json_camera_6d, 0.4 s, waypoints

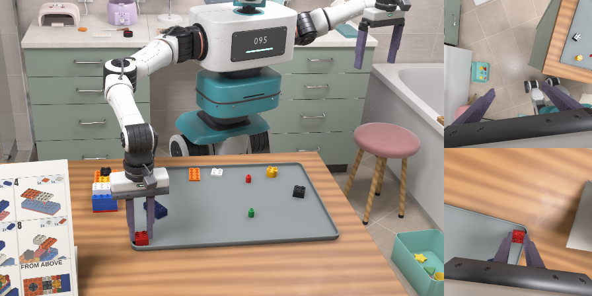R -195 205 1299, -5 88 48, -96 9 -26, 30. L 475 -268 1676, -5 88 48, -87 20 -45, 128. Base. Camera 838, 5 -88 -48
{"right": {"position": [-0.195, 0.205, 1.299], "rotation": [0.269, 0.471, -0.840, -0.962, 0.090, -0.258], "gripper": 0.030}, "left": {"position": [0.475, -0.268, 1.676], "rotation": [0.492, 0.435, -0.754, -0.869, 0.198, -0.453], "gripper": 0.128}, "base": [0.000, 0.000, 0.000]}

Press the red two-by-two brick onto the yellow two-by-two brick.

{"right": {"position": [-0.202, 0.157, 1.292], "rotation": [0.257, 0.471, -0.844, -0.965, 0.084, -0.247], "gripper": 0.020}, "left": {"position": [0.475, -0.268, 1.676], "rotation": [0.492, 0.435, -0.754, -0.869, 0.198, -0.453], "gripper": 0.128}, "base": [0.000, 0.000, 0.000]}
